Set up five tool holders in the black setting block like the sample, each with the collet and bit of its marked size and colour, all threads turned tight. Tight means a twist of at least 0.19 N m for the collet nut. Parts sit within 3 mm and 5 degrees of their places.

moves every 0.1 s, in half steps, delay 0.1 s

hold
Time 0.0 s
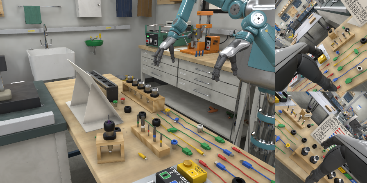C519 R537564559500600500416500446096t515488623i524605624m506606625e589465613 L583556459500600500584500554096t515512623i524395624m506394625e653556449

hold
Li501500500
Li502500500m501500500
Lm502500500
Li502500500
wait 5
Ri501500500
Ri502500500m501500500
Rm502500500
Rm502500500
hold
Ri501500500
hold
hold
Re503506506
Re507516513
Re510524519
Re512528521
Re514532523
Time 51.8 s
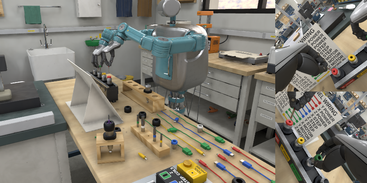C519 R434584617500600500435500424017t515530624i524562625m506562625e454544709 L455573581499600501587501549000t515459624i524450625m507451625e530543544

R502522500 L502516500
R500520500 L500514500
R500520500 L500516500
R500518500 L500520500
R500510500 L500522500e502508498
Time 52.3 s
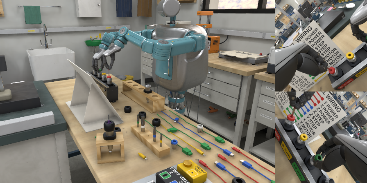C519 R434590617500600500435500424017t515530624i524562625m506562625e455546709 L455577581498600501587501549000t515459624i524450625m507451625e530545543

Rt501524491m500491496 L500526500e504506496
L500528500
L500526500
L500516500
hold
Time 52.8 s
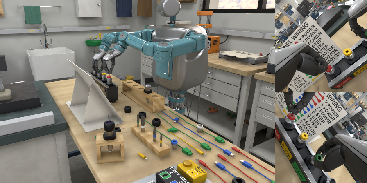C519 R434590617500600500435500424017t514530624i524561625m506562624e455547709 L455584581498600501587501549000t515459624i524450625m507451625e531548543

hold
R500504500t501513496i499493498m500495498 Lt500499500i500501500m500499500
Rt501500500i500499500m500499500 Lt500503500i500495500m500494500
Rt500499500i500501500m500501500 Lt500508501i500494500m501489501
R500500500 L500496500t500509500i501489500
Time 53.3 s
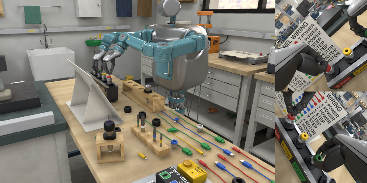C519 R434590617500600500435499424019t515528624i524562625m506562624e455547709 L455585581498600500587502549000t515460624i524449625m507449624e531548543

R500486500i500501500 L500472500i500490500m500488501
R502468498t500500499i500502500m500502501 L498448496t500501500i500494500m499494500
R515460489500496500500t500493500i500509500m500509501 L503448486t500503500i499493500m499493500
R532468477502494500500t500492500i500510500 L513462473i500497500m499498500
R552476459502492500500m500508500 L526480440m500499500
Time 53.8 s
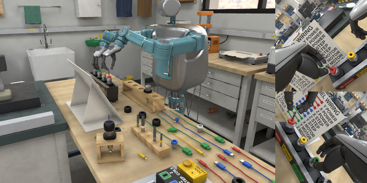C519 R436585616500600500437500423028t515525624i524568625m506568625e454544708 L456576579498600500587502549017t515468624i524437625m506436625e531544543

R570480447500488500500e495484451 L535494411i500501500m500501500
R583484438500486500500e496484441 L545506392e575504435
R587488436500486500500e499488434 L548512384500500498500e587504436
R587494436500488498500e503494428 L548516382
R587494436500488498500e507494424 L550518382
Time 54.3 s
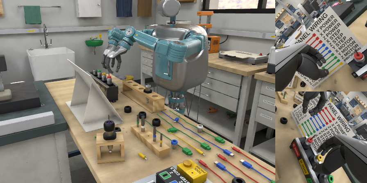C519 R455580601500600501445500416038t515520624i524573625m506573625e453541695 L466576554498600500587501549018t515470624i524437625m506436625e547544528

R587496434500486500500e512494421 L550520384
R587498434500486500500e516496419 L548522384
R589502434500486500500e520498422 L548526382
R589502436500486500500e526498420 L548526382
R587502436500486500500e532498421 L548526384
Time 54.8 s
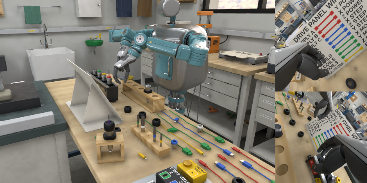C519 R481580582500600501457501410038t515520624i524573625m506573625e459539669 L480582519499600501587501549018t515470624i524437625m506436625e573547518

R587506436498486498500e538500421 L547528386500500498500
R587508434498486498500 L547532386
R587510436500488500500e550488425 L547532386
R582512440500488500500e551478433 L547536388
R576516445498488500500e548488442 L544536396
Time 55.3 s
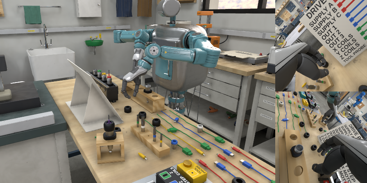C519 R502582566500600501467501406038t515520624i524573625m506573625e468538652 L492590492500600501587500549018t515470624i524437625m506436625e584549517

R556520459498490500500 L534538417
R537520471498494500500 L522534442498500500500
R517512486 L511520471
R506504497500498500500
L500502500
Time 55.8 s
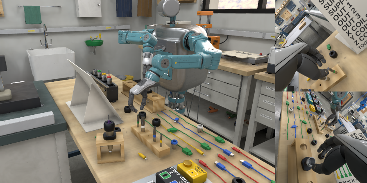C519 R513586558500600501473501404038t515520624i524573625m506573625e477538642 L499597475500600501587500549018t515470624i524437625m506436625e586551517

hold
hold
hold
R498502502
hold
hold
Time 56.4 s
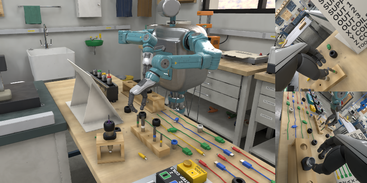C519 R513586558500600501474501404038t515520624i524573625m506573625e477538642 L499598476500600500587500549018t515470624i524437625m506436625e586551517

hold
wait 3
R500524498498502500500 L500518500
R500550496t501502500i500497500m500498500 L500538502
R500556496t501503500i500498500m500499500 L500548502
R498548498t501509499i499496499m500496499 L500546500t500498500i500502500m500503500
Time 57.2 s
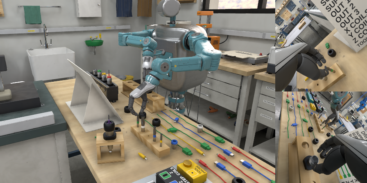C519 R513594558500600500473500404035t515522624i524571625m506572625e477543642 L499604476500600500587500549018t515470624i524437625m506436625e585553517

R500528500t500503500i500496500m500497500 L500542500i500501500m500501500
Rt500500501i500491501m501492501e500514502 L500536500t500496499i500502500m500502499
R500500500t500502500i500500501m500500501 L500520498t500496500i500504500m500504500
Rt501512497i499497498m500497498
Rt502517495i499496497m500497497 Li500504500m500504500
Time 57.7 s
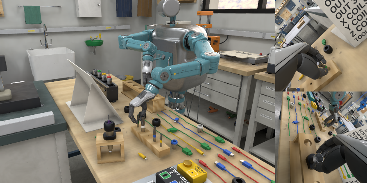C519 R513597558500600500473500404027t515525624i523567626m506568625e477546642 L499611476500600500587500549010t515465624i524441625m506441625e585556518

Rt501512497i500497498m500497498 Lt500497500i500505500m500505500
Rt501513497i499492498m500494499 Lt500496500m500505500
Rt501515496i499491498m500493498 Li500505500m500504500
Lt500501500m500501500
Rt501516496i499491498 Lt500497499i499502499m500501499
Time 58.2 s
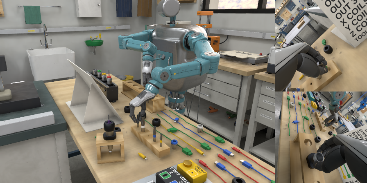C519 R513598558500600500473500404024t515528623i524567625m507567624e477546642 L499611476500600500587500549003t515464625i524446626m506445626e585556518

R500494500t501517496i499490498m499493498 L500496500t500495498m500502499
R500470500t501518495m499492498 L500476500t501493498
R500442500t502519494i498489497m499491497 L498452504t501495499
R500422500t502521493i498488497m500489496 L486446517500502500500i500503499
R500414502t502523492i498487496e500440502 L469452531500504500500t500497499
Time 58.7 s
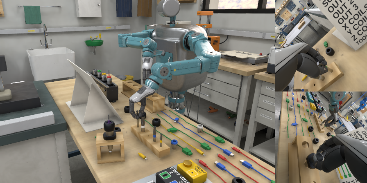C519 R513588558500600500473500404023t515529624i524567625m506567625e477542642 L497603477500600500587500549002t515462624i524445625m506445625e585553517

R491424509500502500500t502524492i498486496m500488496e495432510 L446458555500508498500
R478438520 L428458577500512498500
R455452544500502500500 L421460593500514500500e449486505
R431456566500504500500 L422462597500514500500
R418462580500504500500 L426464599500514500500t500495499m500503499
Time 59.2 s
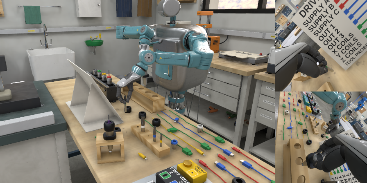C519 R506574564500600500471500404023t515529624i524566625m506566625e473531647 L482594494500600500591500541002t515463624i524446625m506446625e576551518

R413466586500504500500 L427468603500514500500
R409470587502504500500 L431468606500514500500
R407472589502504500500 L435468608500514500500e436488522
R409476591500504500500 L437468610500514500500e435486526
R409476591500504500500 L441472611500514500500e435484530
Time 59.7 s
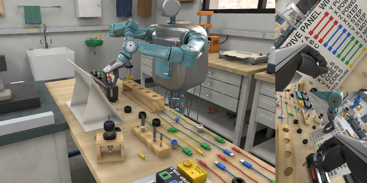C519 R482566587500600499468499405023t515529624i524566625m506566625e458530672 L463585522500600500596500528002t515463624i524446625m507446626e560549522

R409480589502504498500 L445474613500514500500
R407480587502504500500 L447472613500514502500
R407484589502504500500 L448472615500514502500
R407484589500506500500 L452472618500514500500
R409488589 L456476620502514500500e436480554
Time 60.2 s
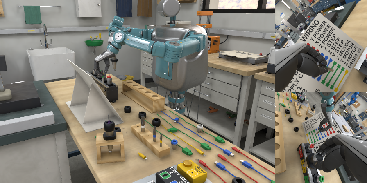C519 R458561611500600500464500407023t515529624i524566625m506566625e454533701 L449578553500600500599500516002t515463624i524446625m507446626e542545532

R409490589502504500500 L460478621500514500500e440478558
R409492589502504500500 L462478621500514500500e443482565
R409496589500506500500 L466478621500514500500e445482571
R409502589 L470478624500514502500e451484573
R409510589500504500500 L474482624500514502500e454484578
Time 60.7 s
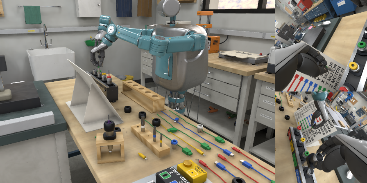C519 R431560638501600499460500408023t515529624i524566625m506566625e459537725 L438571589500600499600500502002t515463624i524446625m507446626e523539553

R413522584502504500500 L478486624502514500500e460478580
R422532577502504502500m500488494 L482490619502512500500e468460577
R444540555500504502500 L489496595500510502500e480458560
R469542531 L493504568500508502500e488466545
R489528511 L499506534e494480523
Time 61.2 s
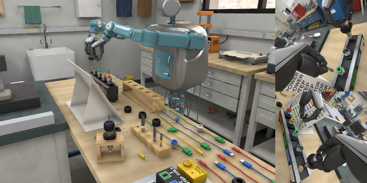C519 R414569655500600499457500410023t515529624i524566625m506566624e462540732 L433570615500600500600500492002t515463624i524446625m507446626e516532569

Le497494506
hold
hold
R500496500 L500498500
hold
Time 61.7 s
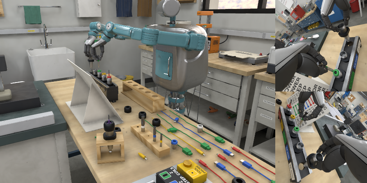C519 R413571655500600500457500410023t516529624i524566625m506566624e463542733 L433570617500600500600500491002t515463624i524446625m507446626e516530572

R500510500502498500500 L502506500498500502500
R498530498502492500500 L506518503496502504500
R498550498500490500500 L506524503496502504500
R500562498500492500500e504516504 L504522500t501495498
R500562500e505514507 L502518500498500502500
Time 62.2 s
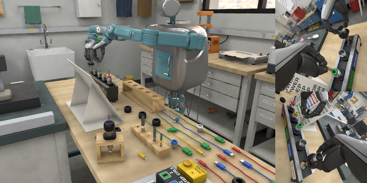C519 R412580655500600500462500408023t516529624i524566625m506566624e463544733 L434574618498600497599502490002t515463624i524446625m507446626e516531570

R500554500 L502514500
R502544500 L500514500
R502530500 L500518500
R500518500t501524491 L502520500
R500514500 L502524500
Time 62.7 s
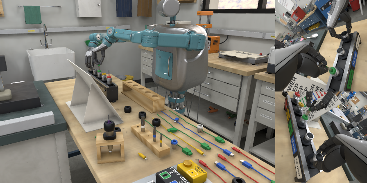C519 R413592655500600500463500407023t516529624i524566625m506566624e464548734 L434578618497600497599502490002t516462624i524446625m507446625e516534570

R500510500 L500526500
L500526500
L500520500
L500510500
hold
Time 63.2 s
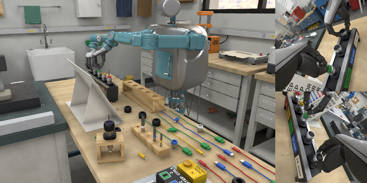C519 R413594655500600500463500407023t515528624i524566625m506565624e464548734 L434584618497600497599503490002t516462624i524446625m507446625e516537570

hold
R500504500t500513496i499494498m500494498 Lt500497500i500501500m500502499
Rt500499500i500499500m500499500 Lt500501500i500501500m500501500
Ri500501500m500501500 Li500499500m500499500
R500500502t500499500i500502500m500502500 L500496500t500502500i500498500m500498500
R500482502t500499500i500502500m500502500 L500472500t500502500i500497500m500497500
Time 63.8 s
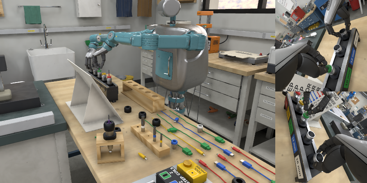C519 R413594655500600500463500407026t515526624i524567625m506567624e464549734 L434584618497600497599502490004t516464624i524445625m507446626e516537570

R502460500t500500499 L500446498t500499500i500501500m500500499
R513452493t500498500i500502500m500502500 L505436494t500504500i500495500m500495500
R530460485500498500500t500497500i500501500m500501500 L514444483t500510500i500489500m500488500e510464483
R551470469500496500500 L534458457t500516500i499487500m500484500
R569476455500494500500m501501500 L555474431t500518500i499484500m500483500
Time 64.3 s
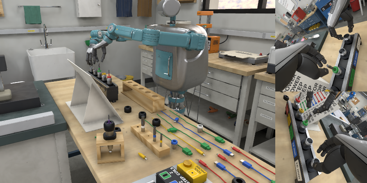C519 R417585653500600500463500407031t515524624i524570625m506569625e464546734 L436571615497600497599503490018t516470624i524437625m507437625e517531568

R580484444500492500500 L569488412502500498500t500512500i500487500m500488500
R585492438500492500500e490492483 L578498403i500491500e565500396
R585500434500494500500 L580508401e576504397
R583502430500494498500 L582512402e584508406
R580506427500494498500 L582516400502500496500e591512415
